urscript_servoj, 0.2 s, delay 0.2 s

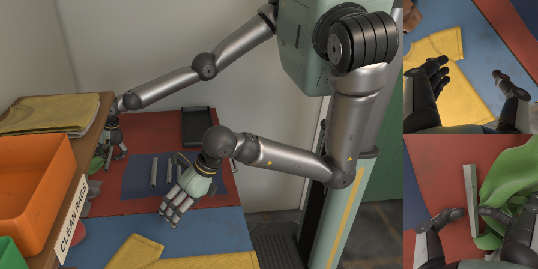R joints 52 -8 -7 25 5 -66 5, 753 -127 806, 21 0 -98, 98 1 21, 22, tips 0 -21 129, 23 103 129, 0 19 131, -23 103 129. L joints -9 -1 3 129 14 -94 29, 471 267 914, 42 -1 -91, -63 -72 -29, 84, tips 0 52 145, 23 -50 147, 0 -50 147, -23 -50 147. Torso joints 811. Base. Camera 444 830 1511, -5 -84 -54, -100 7 -3
servoj([0.9143, -0.1436, -0.1169, 0.4365, 0.0889, -1.1457, 0.0888]) # right
rq_move(210) # right
set_thumb([0.000, -0.021, 0.129]) # right
set_index([0.023, 0.103, 0.129]) # right
set_middle([0.000, 0.019, 0.131]) # right
set_ring([-0.023, 0.103, 0.129]) # right
servoj([-0.1651, -0.0191, 0.0500, 2.2495, 0.2463, -1.6454, 0.5001]) # left
rq_move(85) # left
set_thumb([0.000, 0.052, 0.145]) # left
set_index([0.023, -0.050, 0.147]) # left
set_middle([0.000, -0.050, 0.147]) # left
set_ring([-0.023, -0.050, 0.147]) # left
set_torso([0.811])
set_base([0.000, 0.000, 0.0000])

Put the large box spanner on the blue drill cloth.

servoj([0.9700, -0.1486, -0.0988, 0.3354, 0.0736, -1.1530, 0.0982]) # right
rq_move(212) # right
set_thumb([0.000, -0.021, 0.130]) # right
set_index([0.023, 0.102, 0.130]) # right
set_middle([0.000, 0.018, 0.131]) # right
rq_move(83) # left
set_index([0.023, -0.050, 0.146]) # left
set_middle([0.000, -0.050, 0.146]) # left
set_ring([-0.023, -0.050, 0.146]) # left
set_base([0.000, 0.000, 0.0001])
